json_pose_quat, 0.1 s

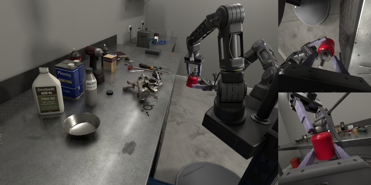R 462 4 906, 38 93 3, 93 -38 0, 70. L 462 0 987, 9 -39 -92, 90 43 -10, 64. Camera -344 930 1426, 75 -46 -47, -48 -87 8
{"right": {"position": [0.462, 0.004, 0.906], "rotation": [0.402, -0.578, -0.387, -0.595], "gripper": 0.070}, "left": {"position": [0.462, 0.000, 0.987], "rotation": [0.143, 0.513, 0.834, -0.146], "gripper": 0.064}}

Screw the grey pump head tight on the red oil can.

{"right": {"position": [0.462, 0.004, 0.907], "rotation": [0.402, -0.577, -0.388, -0.596], "gripper": 0.060}, "left": {"position": [0.462, 0.001, 0.988], "rotation": [0.071, 0.475, 0.874, -0.075]}}
